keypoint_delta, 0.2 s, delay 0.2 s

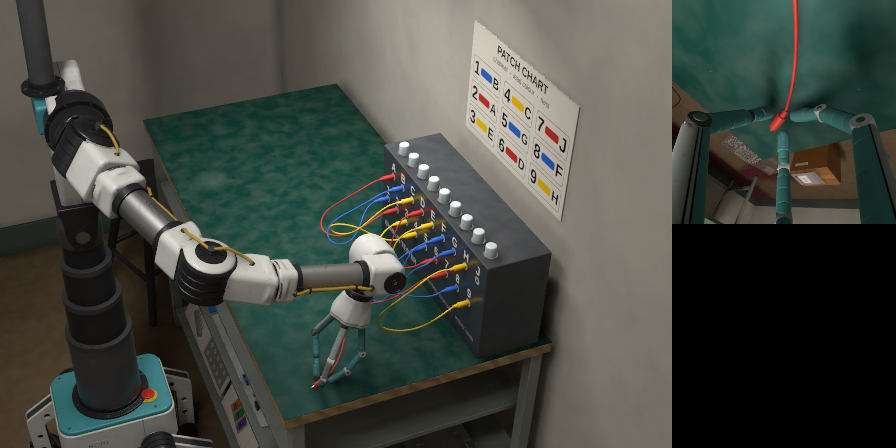R -26 1475 1471, -33 91 -24, 70 7 -71, 24, tips 0 -20 199, 12 8 197, -18 10 199. Base. Camera 1489, 0 59 81, 100 0 0

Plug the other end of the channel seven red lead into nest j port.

R499506499494499506505500495t500501500i510504505m501499500 B500500500
